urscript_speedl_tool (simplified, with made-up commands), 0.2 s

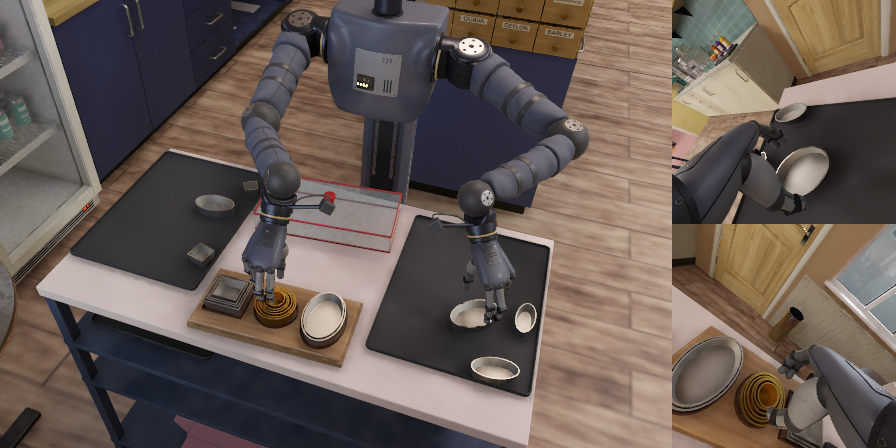R -111 935 829, 0 100 0, -32 0 -95, 50, tips 15 14 125, 24 79 126, 7 80 126, -10 40 66, -22 39 59. L 320 969 821, 0 100 -1, -36 0 93, 80, tips 15 1 124, 24 -94 125, 7 -94 125, -10 -40 66, -21 -40 59. Base. Camera 1039, 1 68 74, 100 -2 0

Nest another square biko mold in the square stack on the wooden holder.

right: speedl(in_tool([0.000, -0.001, -0.012, 0.00, 0.00, 0.00]), a=5)
right: rq_move(120)
right: set_thumb([0.000, 0.000, 0.000])
right: set_index([0.000, 0.000, 0.000])
right: set_middle([0.000, 0.000, 0.000])
right: set_ring([0.000, 0.000, 0.000])
right: set_little([0.000, 0.000, 0.000])
left: speedl(in_tool([0.000, 0.000, 0.000, 0.00, 0.00, 0.00]), a=5)
left: rq_move(43)
left: set_thumb([0.000, 0.000, 0.000])
left: set_index([0.000, 0.000, 0.000])
left: set_middle([0.000, 0.000, 0.000])
left: set_ring([0.000, 0.000, 0.000])
left: set_little([0.000, 0.000, 0.000])
set_base([0.000, 0.000, 0.00])
